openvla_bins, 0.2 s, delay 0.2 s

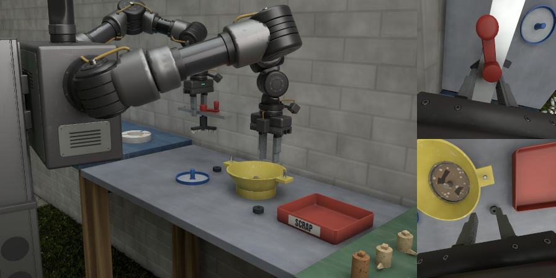R 172 50 1284, -1 97 23, 70 17 -69, 34. L -36 -100 1688, 0 97 24, -72 16 -68, 35. Base. Camera 508, 0 -97 -24

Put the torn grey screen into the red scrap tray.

122 122 157 128 128 128 80 120 124 142 128 128 128 61 128 128 128
